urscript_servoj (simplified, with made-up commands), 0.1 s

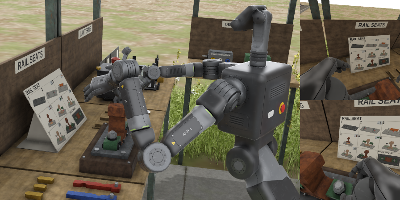R joints 84 11 -88 67 101 -38 30, 549 147 170, -32 54 -78, 86 51 0, 29, tips 15 16 124, 15 77 125, 6 43 74, -10 40 66, -21 39 59. L joints 22 53 30 120 68 -97 57, 418 404 319, 32 -56 -77, -87 -50 0, 96, tips 15 12 123, 21 -106 124, 4 -106 125, -13 -107 122, -28 -104 102. Torso joints 297. Base. Camera -615 1465 794, 58 -75 -31, -78 -62 6
right: servoj([1.4696, 0.1854, -1.5427, 1.1690, 1.7602, -0.6589, 0.5263])
right: rq_move(178)
right: set_thumb([0.015, 0.016, 0.124])
right: set_index([0.015, 0.077, 0.125])
right: set_middle([0.006, 0.043, 0.074])
right: set_ring([-0.010, 0.040, 0.066])
right: set_little([-0.021, 0.039, 0.059])
left: servoj([0.3783, 0.9268, 0.5282, 2.0906, 1.1827, -1.7006, 0.9909])
left: rq_move(0)
left: set_thumb([0.015, 0.012, 0.123])
left: set_index([0.021, -0.106, 0.124])
left: set_middle([0.004, -0.106, 0.125])
left: set_ring([-0.013, -0.107, 0.122])
left: set_little([-0.028, -0.104, 0.102])
set_torso([0.297])
set_base([0.000, 0.000, 0.0000])

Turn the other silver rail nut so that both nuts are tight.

right: servoj([1.4899, 0.1910, -1.5434, 1.1853, 1.7561, -0.6633, 0.5503])
right: set_thumb([0.015, 0.017, 0.124])
left: servoj([0.4037, 0.9459, 0.5217, 2.0855, 1.1984, -1.7088, 1.0037])
set_torso([0.289])
set_base([0.000, 0.000, 0.0002])
